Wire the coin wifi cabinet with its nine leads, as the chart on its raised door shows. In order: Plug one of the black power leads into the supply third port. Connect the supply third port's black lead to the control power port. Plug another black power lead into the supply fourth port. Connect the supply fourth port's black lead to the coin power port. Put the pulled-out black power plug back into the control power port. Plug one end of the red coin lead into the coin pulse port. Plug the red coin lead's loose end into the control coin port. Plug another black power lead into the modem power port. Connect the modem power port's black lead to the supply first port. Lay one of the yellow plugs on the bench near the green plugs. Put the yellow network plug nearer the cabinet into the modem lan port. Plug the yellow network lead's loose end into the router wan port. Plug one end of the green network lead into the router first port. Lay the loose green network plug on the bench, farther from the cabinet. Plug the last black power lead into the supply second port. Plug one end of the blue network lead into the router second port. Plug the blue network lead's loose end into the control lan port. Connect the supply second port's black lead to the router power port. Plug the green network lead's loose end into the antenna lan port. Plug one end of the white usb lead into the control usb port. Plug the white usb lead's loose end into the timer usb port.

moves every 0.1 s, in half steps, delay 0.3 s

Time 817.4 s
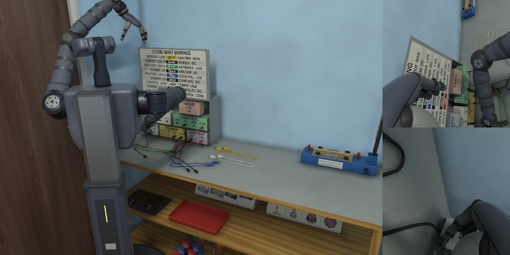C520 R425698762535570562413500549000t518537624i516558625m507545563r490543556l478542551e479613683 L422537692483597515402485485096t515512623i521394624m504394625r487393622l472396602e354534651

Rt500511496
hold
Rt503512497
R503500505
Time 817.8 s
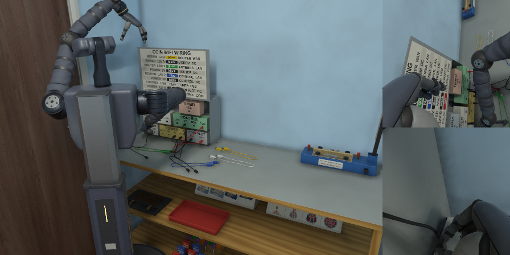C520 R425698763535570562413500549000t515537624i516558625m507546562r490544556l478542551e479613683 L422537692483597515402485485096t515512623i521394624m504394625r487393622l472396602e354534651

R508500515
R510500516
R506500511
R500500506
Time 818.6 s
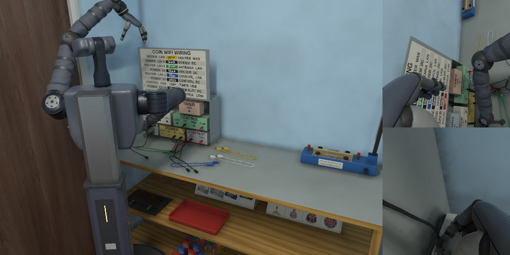C520 R426698766535570562413500549001t517536625i516558625m507546562r490544555l478542551e478613683 L422537692483597515402485485096t515512623i521394624m504394625r487393622l472396602e354534651

R511500496
R510498498t500513495i502487495
R503496503t502516494i503484494
R499496507500500500500t503519492i503482492
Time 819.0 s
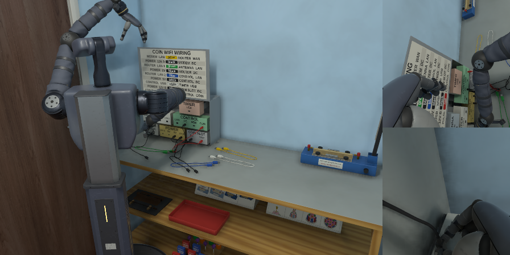C520 R427699765535571562413500549000t515537625i516558625m507546562r490544555l478542551e479614683 L422537692483597515402485485096t515512623i521394624m504394625r487393622l472396602e354534651

R501500508t504522491i504480491
Rt503525490i504477490
R505502504t503527488i503475488
hold
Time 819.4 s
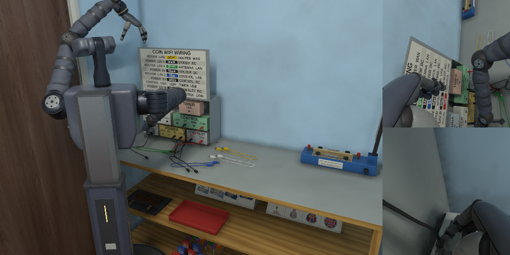C520 R427698766534571562413500549000t516537624i517557625m507546562r490544555l478542551e478613683 L422537692483597515402485485096t515512623i521394624m504394625r487393622l472396602e354534651

R502500504
Rt504526488
hold
hold
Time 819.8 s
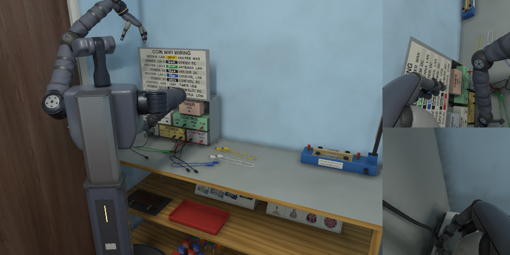C520 R427698766534571562413500549000t515537624i518558625m507546562r490544555l478542551e479614683 L422537692483597515402485485096t515512623i521394624m504394625r487393622l472396602e354534651

R509500511t505529486i504472485
R515498516t506531485i505470484
R520498520t506532484i505469483
R523498520t505532484
R525500517
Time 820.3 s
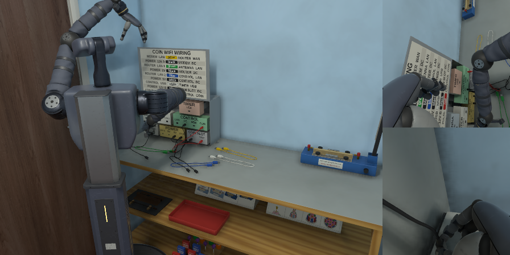C520 R427698766534571562412500548000t516538624i517558625m507546562r490544555l478542551e479614683 L422537692483597515402485485096t515512623i521394624m504394625r487393622l472396602e354534651

Rt502532484
R522500517
R521500518
R518502519
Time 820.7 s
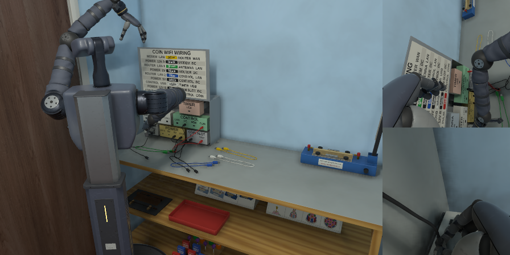C520 R428698767533571562412500547000t518538624i516558625m507546562r490544555l478542551e479614683 L422537691483597515402486485096t515512623i521394624m504394625r487393622l472396602e354534651

R517502520
R521504518 L506502505
hold
L503502505
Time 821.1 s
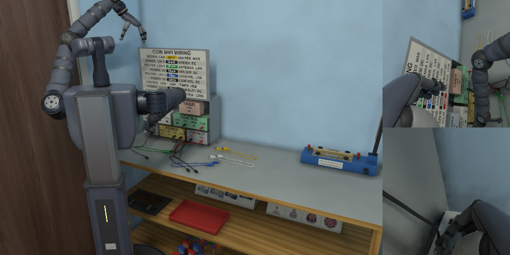C520 R428698767533571562412500548000t518538624i516558625m507546562r490544555l478542551e478614683 L422537691483597515402486485096t515512623i521394624m504394625r487393622l472396602e354534651

R519502511
R510500504e495494503
R501500498e492492503
R498500499e496498502
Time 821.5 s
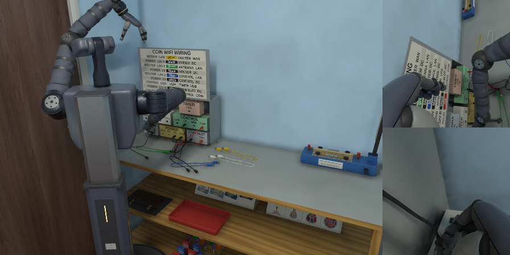C520 R428698768533571562412500548000t518538624i516558625m507546562r490544555l478542551e479614683 L422537692483597515402486485096t515512623i521394624m504394625r487393622l472396602e354534651

hold
hold
R501500498500500500500
hold
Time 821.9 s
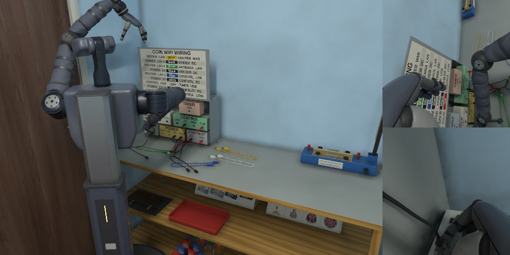C520 R428698768534571562413500549000t517538624i516558625m507546562r490544555l478542551e478613683 L422537692483597515402485485096t515512623i521394624m504394625r487393622l472396602e354534652

hold
Rt503525489i505476489
Rt501509497i501491497
Rt500499500i500501500
Rt500498500i500502500
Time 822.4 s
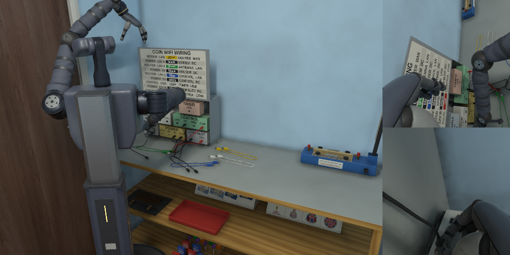C520 R428698768534571562413500549000t516537624i516558625m507546562r490544555l478542551e478613683 L422537692483597515402485485096t515512623i521394624m504394625r487393622l472396602e354534651

Rt500497500i500503500
Rt500496500i500503500
Rt500492500i500507500m500499505r500498504l500498503
Rt499494500i499505500m500497506l500499503
Rt499496500i499502500m500499505r500498506l501498506
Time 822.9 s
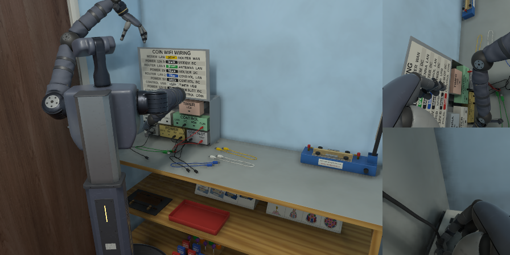C520 R428698768534571562413500549004t516534624i516562625m507546562r490544555l478542551e478613683 L422537692483597515402485485096t515512623i521394624m504394625r487393622l472396602e354534651

Rm499500504r500499503l501499503
Ri500499500m499500503
R497496497r500500502l500500502
R494490492m500500502r500501503
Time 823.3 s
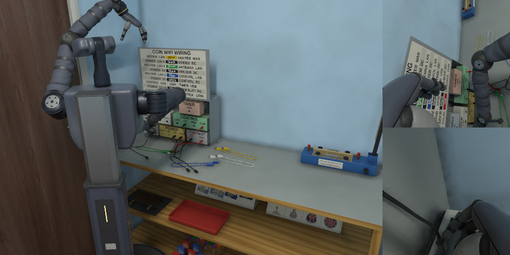C520 R428698768534571562413500549012t515528624i515567625m507543568r490541561l478540555e478613683 L422537692483597515402485485096t515512623i521394624m504394625r487393622l472396602e354534651

R490480481500506500500m500500502r500500502e508486499
R485472471500512500500m500500502r500500502l500500502e513486498
R481468465500522500500m500500502e502486501
R479468460500534500500m500500502
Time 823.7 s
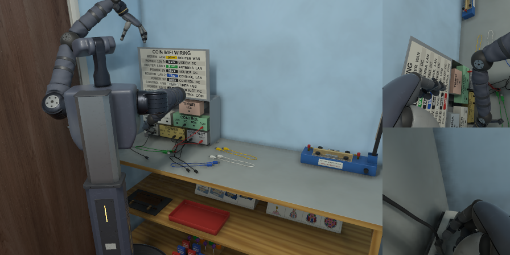C520 R427697766534571562413500549012t515528624i515567625m506543571r490541564l478540558e479612683 L422537692483597515402485485096t515512623i521394624m504394625r487393622l472396602e354534651

R480472456498540499500r500499501
R484476452498540499500m500501502l501499500
R488480450500540500500
R492484448500540500500e471500506
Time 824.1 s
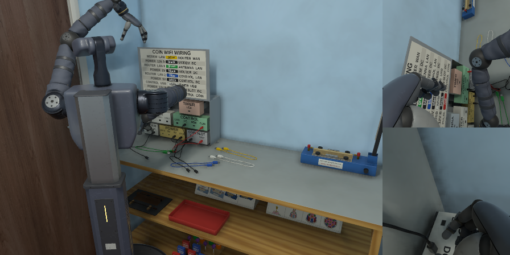C520 R424690758545571554424499565012t515528624i515567625m506543573r490541565l478540559e477609684 L423537692483597515402485485096t515512623i521394624m504394625r487393622l472396602e353533652

R493490447498540499500e465502507
R493490447498540499500e464508505
R496494446498540499500e465512504
R499496446501540498500e466514502
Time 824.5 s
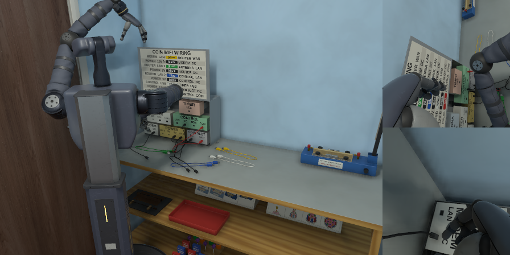C520 R422686747559571539446499584012t515528624i515566625m506544574r490540566l479539559e472609685 L422537692483597515402485485096t515512623i521394624m504394625r487393622l472396602e354534652

R499496446501540498500
R501498448498540499500
R501500448498540499500
R502498449500540500500e467510501
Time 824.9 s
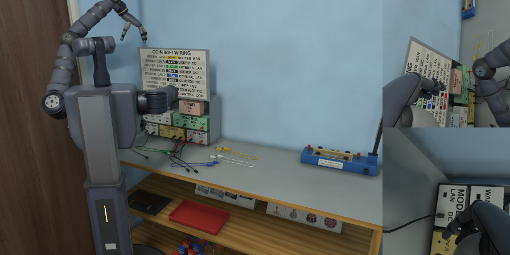C520 R422685735568571520472499596013t515528624i515566625m506544574r490540566l479539559e465612686 L422537692483597515402485485096t515512623i521394624m504394625r487393622l472396602e354534652

R503498447500540500500e470506501
R502496449498540499500
R502498446498540499500e476514497
R503498447500540500500e476500500
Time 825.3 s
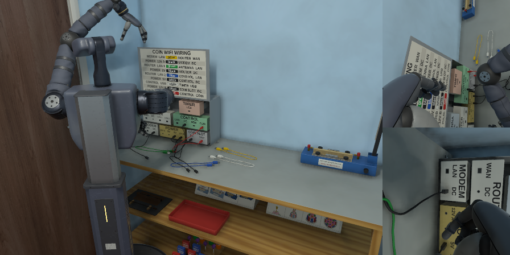C520 R423684721570571497505499600013t515528624i515566625m506544574r490540566l479539559e460614686 L422537692483597515402485485096t515512623i521394624m504394625r487393622l472396602e354534651

R503498447500540500500e475488502
R503498447498540499500e470474503
R505500449498540499500e469466505
R505502449500540500500e476474503
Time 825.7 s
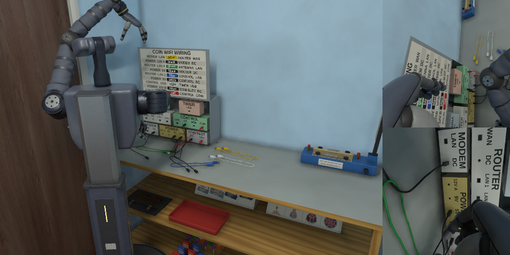C520 R423684710567571479530500595013t515528624i515566625m506544574r490540566l479539559e455615685 L422537692483597515402485485096t515512623i521394624m504394625r487393622l472396602e354534652

R505506449500540500500e483484501
R508512451500540500500e492494501
R507522461499536502500e493504499
R508526475497530500500e500514497
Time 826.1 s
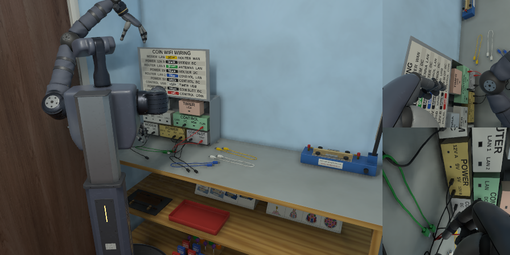C520 R424684698558571461556500583013t515528624i515566625m506544574r490540566l479539559e450610686 L422537692483597515402485485096t515512623i521394624m504394625r487393622l472396602e354534651

R505524488498522499500e497518497
R504518495500514500500
R501508498
hold
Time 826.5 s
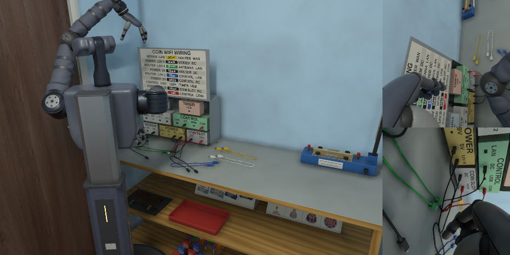C520 R425689690547571447575500567013t515528624i515566625m506544574r490540566l479539559e450612686 L422537692483597515402485485096t515512623i521394624m504394625r487393622l472396602e354534652

R500500500500500500500
hold
R500502500
R500508500
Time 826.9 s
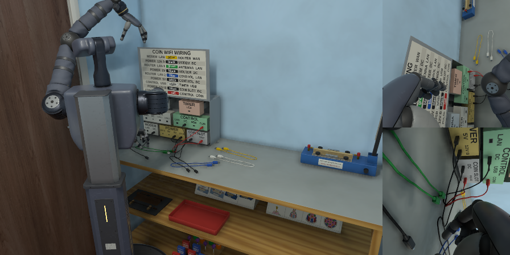C520 R425690690545571445577500563013t515528624i515566625m506544574r490540566l479539559e450613686 L422537692483597515402485485096t515512623i521394624m504394625r487393622l472396602e354534651

R500516500
R500532497500502500500
R501548496e498542490
R502552494e501552487
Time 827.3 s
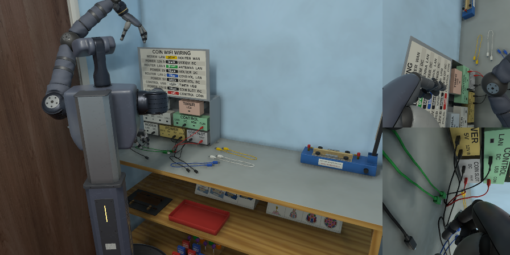C520 R425692690545571445577500563013t515528624i515566625m506544574r490540566l479539559e449614685 L422537692483597515402485485096t515512623i521394624m504394625r487393622l472396602e354534651

R504548495e501544487
R503536497502500501500e498532490
R500524497e501522493
R500512497
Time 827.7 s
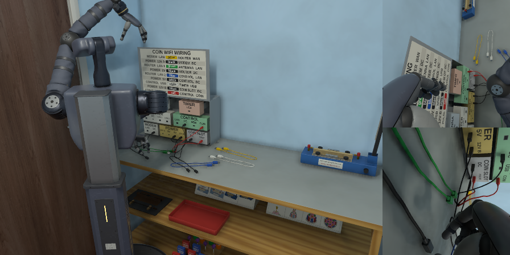C520 R426702689544570445578500563013t515528624i515566625m506544574r490540566l479539559e449623683 L422537692483597515402485485096t515512623i521394624m504394625r487393622l472396602e354534651

R501506498
hold
hold
hold
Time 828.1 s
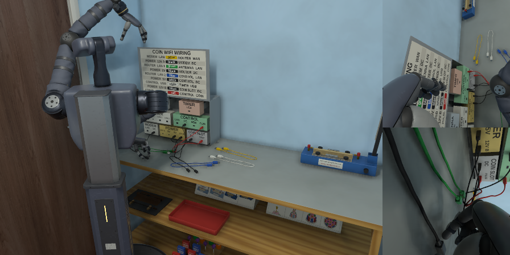C520 R426706689544571445578500563013t515528624i515566625m506544574r490540566l479539559e449626682 L422537692483597515402485485096t515512623i521394624m504394625r487393622l472396602e354534652

R498502499500498500500t500504500i500496500
R498502499498496499500e501510496
R498502499498496499500t500504500i500495500e504510495
Rt500504500i501495500
Rt500504500i501495500
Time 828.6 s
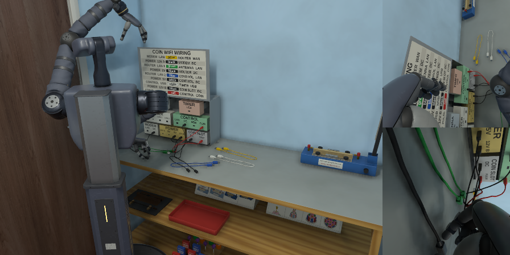C520 R426706689545571445577500564009t515530624i515564625m506544574r490540566l479539559e449627682 L422537692483597515402485485096t515512623i521394624m504394625r487393622l472396602e354534652

Rt500504500i501494500
Rt500504500i501493499
R498500499t500504500i501492499
R498494499t500501500i501495499
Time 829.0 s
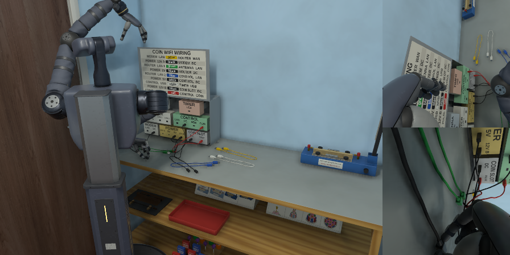C520 R426706689546570446577500564003t515534624i515561626m506544574r490540566l479539559e449628681 L422537692483597515402485485096t515512623i521394624m504394625r487393622l472396602e354534652

R498482499502498501500t501511496i502487495m500500498r500500499l500501499
R502462501503496503500t502520492i503480492m500500497r500500497l501500497e512464513
R502444501503490505500t502514495i502487495m500500497l501500497e514436520
R500432503505482512500m500500497r500500497l501500497e523416523
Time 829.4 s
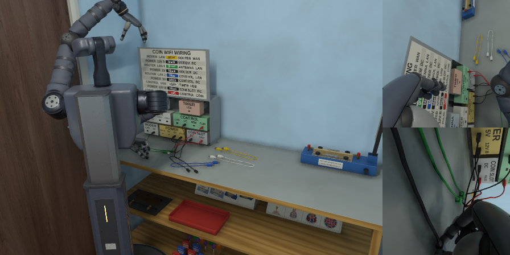C520 R426705689546571446576500565001t515535625i516557626m506544574r490540566l479539559e450627682 L422537692483597515402485485096t515512623i521394624m504394625r487393622l472396602e354534652

R502428504508474518500m500500497r500500497l500500497e535420517
R502428510510468519500m500500497e543428511
R504430514508466518500m500500497r500500497l500500498e544430507
R504432520507466514500t502514495i503486495m500500497r500501497l500501498
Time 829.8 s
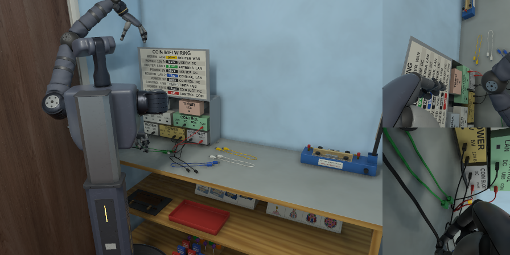C520 R426691690546577456567503574000t515536624i516557626m506544570r490540562l479539555e455611686 L422537692483597515402485485096t515512623i521394624m504394625r487393622l472396602e354534652

R504434522508464512500t501513496i502488496m500500497
R505438528506464511500m500500497r500501498l500501498
R505444534506464508500m500500497
R507452543506462505500i502487495r500501498l500501499
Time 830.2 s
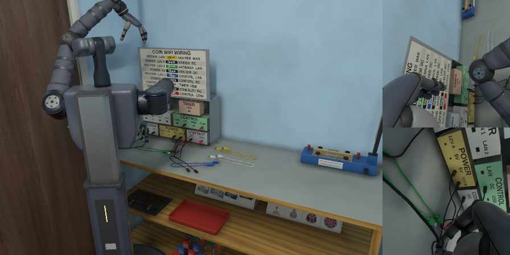C520 R427675695546585475542504591000t515536624i516557626m506544566r490541558l479540553e464597687 L422537692483597515402486485096t515512623i521394624m504394625r487393622l472396602e354534651

R509460553507462504500t502514495i502486495m500501498e537452487
R510470559507462504500r499501499l500501499e543470487
R510480562507462501500t503517494i503483494r499502499e546482487
R511490563507462498500t503520492i504480492
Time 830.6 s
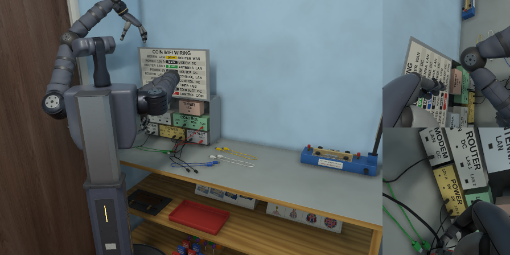C520 R428667704547588490519501598000t515536624i516557626m507545563r490541556l478541551e473586685 L422537692483597515402485485096t515512623i521394624m504394625r487393622l472396602e354534651

R512498566507462498500t503522491i504478490
R512506566507460498500t503524489i503475488
R511512563507460495500t505526488i501472485
R510524559508462494500t507526488i503473486e524506494
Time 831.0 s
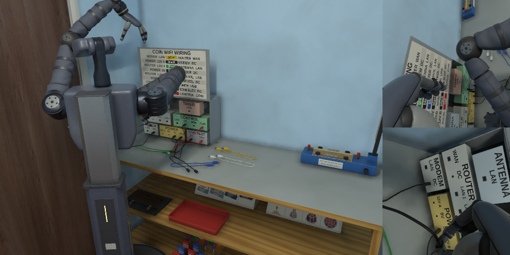C520 R430664718548587507490497599000t514537624i521557626m507545563r490543556l478542551e481584682 L422537692483597515402485485096t515512623i521394624m504394625r487393622l472396602e354534651

R510534556508462494500i505473487
R508546549507462492500i505474487e527540497
R509554542505462491500e534560495
R508562533505462491500e529566494
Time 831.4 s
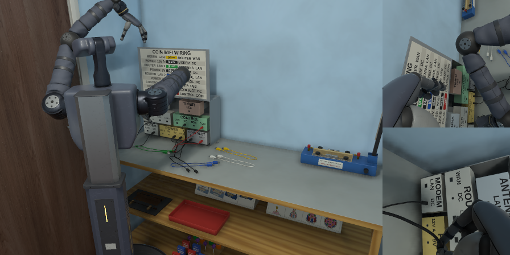C520 R432668732547584526462493592000t514537624i516557626m507545563r490543556l478542551e486585681 L422537692483597515402485485096t515512623i521394624m504394625r487393622l472396602e354534651

R509564529508462491500e532564491
R510566528506464490500e522558490
R512564529506464487500e520554489
R514560533506464487500e519550487
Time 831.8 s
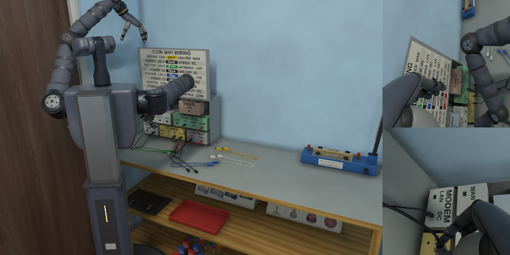C520 R434680741544579542437494578000t514537624i517557626m507545563r490543556l478542551e492598680 L422537692483597515402485485096t515512623i521394624m504394625r487393622l472396602e354534652

R518556537508464488500e511544491
R523548538506470490500
R522538532504478493500t507527488
R514524523503488497500
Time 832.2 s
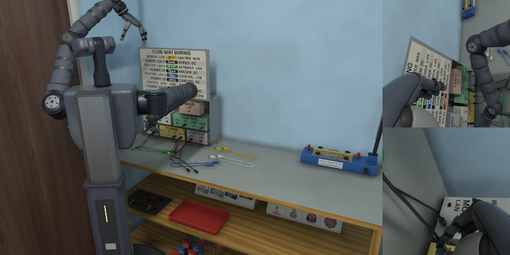C520 R437692749539573556419498558000t514537624i517557626m507545563r490543556l478542551e495608678 L422537692483597515402485485096t515512623i521394624m504394625r487393622l472396602e354534651

R508512515t506524490i504476489
Rt504516494i502484494
Rt502512496i501488496
hold
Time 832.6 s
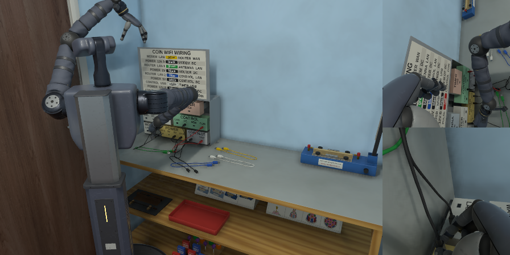C520 R440698754535570562413500549000t517537624i516557626m507545563r490543556l478542551e495612677 L422537692483597515402485485096t515512623i521394624m504394625r487393622l472396602e354534652

Rt500512496
R502500501500498500500
R503500503499492502500
R505500507499486502500
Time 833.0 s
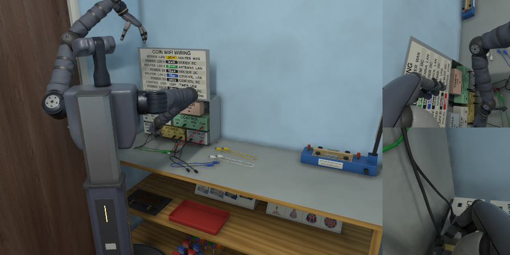C520 R440698754535570562413500549000t518536624i516558626m507545563r490543556l478542551e495612677 L422537692483597515402485485096t515512623i521394624m504394625r487393622l472396602e354534652

R506500511500488500500
R506498511
R502498507
R499498504t499512496i502487495
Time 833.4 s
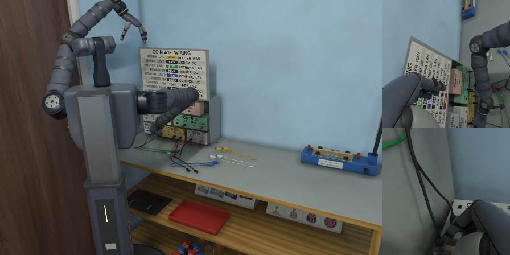C520 R441698756530571564410500543000t518536624i516558626m507545563r490543556l478542551e496612676 L422537692483597515402485485096t515512623i521394624m504394625r487393622l472396602e354534652

R498500506
R498500506
R503502503t499514495i503486495
R508502499t499516494i503483493
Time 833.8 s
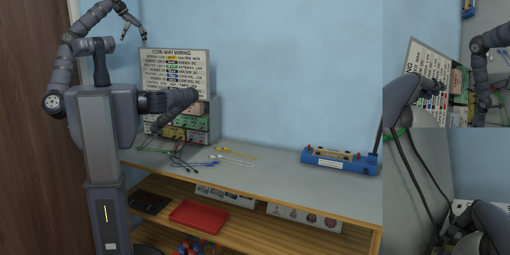C520 R441698757530571564409500542000t518536624i516558626m507545563r490543556l478542551e496612677 L422537692483597515402485485096t515512623i521394624m504394625r487393622l472396602e354534652

R513502498t499519493i504480492
R513498498t500521491i504477490
R507496501t501524490i503475488
R500496506t502526488i501472486
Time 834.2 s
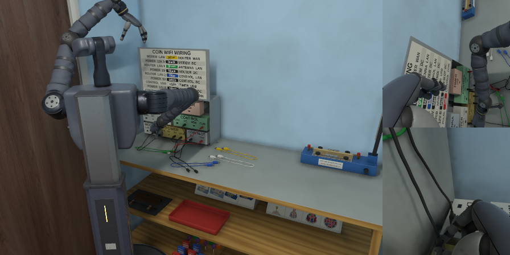C520 R442698757530571564409500542000t517536624i518558626m507545563r490543556l478542551e496613676 L422537692483597515402485485096t515512623i521394624m504394625r487393622l472396602e354534651

R503500508i505473487
R506502508
L502500501
hold
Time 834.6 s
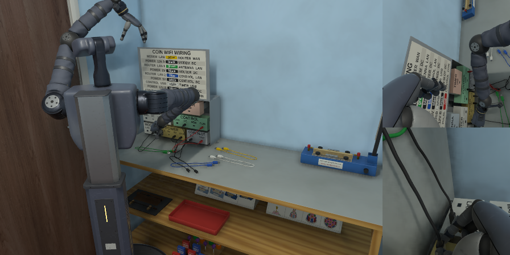C520 R442698757530571564409500542000t516537623i517557626m507545563r490543556l478542551e497612676 L422537692483597515402485485096t515512623i521394624m504394625r487393622l472396602e354534651

hold
hold
R511500512500508500500t504530485i506468483
R515500519500516500500t504531485i506467482
R520500523
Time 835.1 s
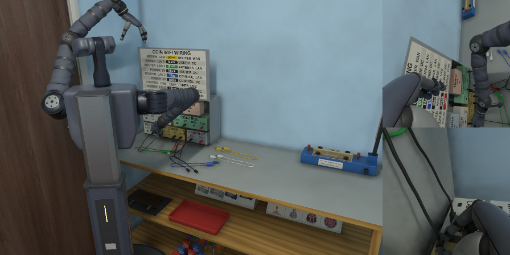C520 R442698757529571564409500542000t516537623i517558626m507545563r490543556l478542551e497612676 L422537692483597515402485485096t515512623i521394624m504394625r487393622l472396602e354534651

R524500521
R527500518501504498500t503531484
R527502518
R523502520i507466481
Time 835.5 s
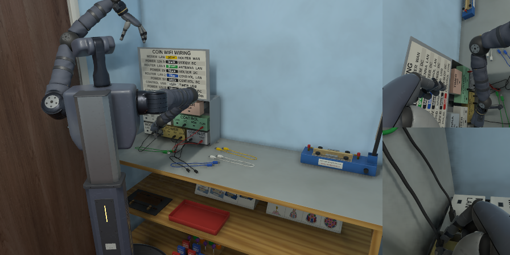C520 R442698758532572562412500547000t517537623i516557626m507545563r490543556l478542551e495612677 L422537691483597515402486485096t515512623i521394624m504394625r487393622l472396602e354534651

R519500521
R515500519
R517500517
R518502516
